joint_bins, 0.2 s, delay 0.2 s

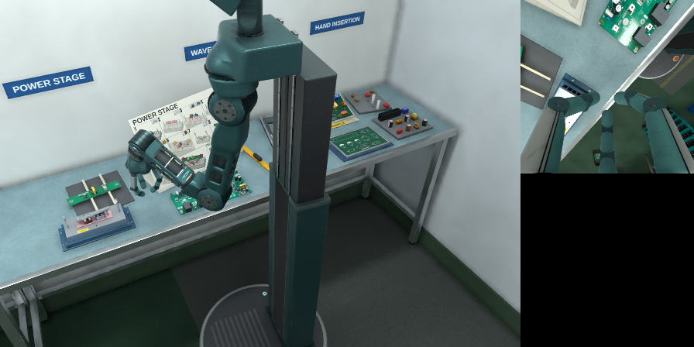R joints 39 7 122 -23 -95 -151, 330 -257 149, 0 0 -100, -22 97 0, 26, tips 0 -22 152, 18 11 152, -18 10 152. Torso joints 741. Base. Camera 363 976 1145, -27 -73 -62, -94 35 -1

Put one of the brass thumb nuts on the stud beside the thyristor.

128 128 129 128 128 128 45 128 128 128 128 128 128 128 128 128 128 85 127 135
